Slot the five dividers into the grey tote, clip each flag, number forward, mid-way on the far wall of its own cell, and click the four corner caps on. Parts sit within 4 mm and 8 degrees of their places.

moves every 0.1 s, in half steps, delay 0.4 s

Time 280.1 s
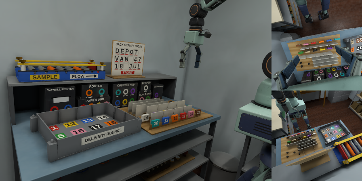C513 R573519480500600500427500432138e618414412

hold
B501501500
B502505499
B504510498
B506515497
B508519497
B509523496
B511527495
B512530494
B513532494
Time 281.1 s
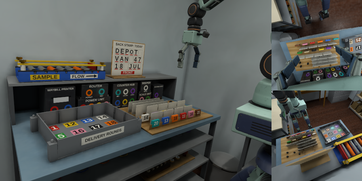C513 R568519478500600500427500432138e612414410

B514534494
B515536493
B515536493
B515537493
B514535494
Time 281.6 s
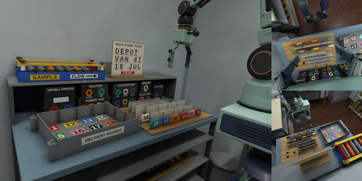C513 R554519473500600500425500434138e595414404

B514534494
B513532494
B512529494
B511526495
B509522496
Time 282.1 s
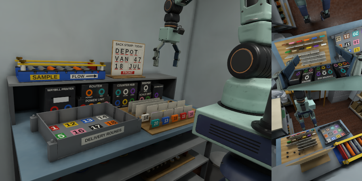C513 R536519468500600500424500436138e576414398

B507518497
B506514498
B504510498
hold
hold
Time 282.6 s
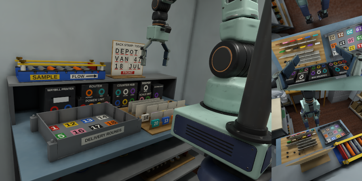C513 R522519464500600500422500437138e562414394

hold
hold
hold
hold
R504506507500494500496
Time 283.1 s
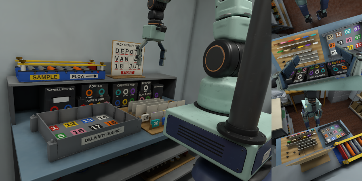C513 R520519464500600500422500437138e560414393

R511514514500488500489
R518522524500482500500
R524530530500476500487
R526536538500468500500
R529540541500464500485
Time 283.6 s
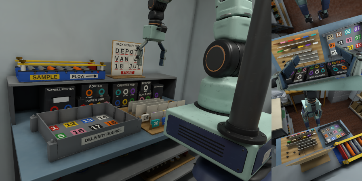C513 R520519465500600500424500435135e559414394

R532540543500464500500
R534540542502466499486
R531540542503466501500
R530540543502464499486
R532540543502464499500
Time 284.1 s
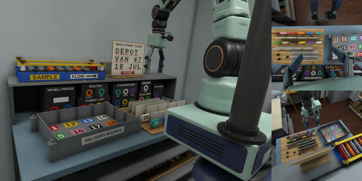C513 R527529474500600499445499416107e559417405

R531540542500464500486
R531540542500464500500
R531542542502464499486
R531540542503464501500
R530540543501464502485
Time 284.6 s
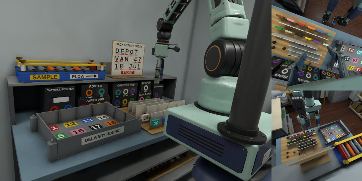C513 R536540486500600500476500403086e561423417

R532542543500466500500
R532542543502464499486
R531538542502464499500
R531538542502466499486
R531540542500466500500
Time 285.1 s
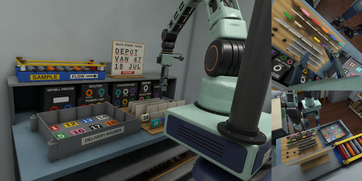C513 R545551498500600499511499401058e566431430

R529540541501464502488
R529536538503468501500
R526532533502474499495
R518526524502480499500
R510520515500486500500
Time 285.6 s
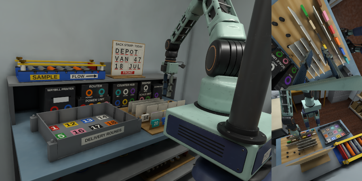C513 R553563509500600499544499410037e572442442

R504510507
R501504502
R500500500
hold
hold
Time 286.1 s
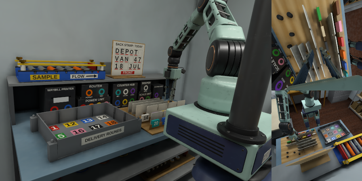C513 R558570516500600499561499421028e575448447

R498514501
R498530501503500501495
R499536503
R500536500500500500492
R500532500
R498526501
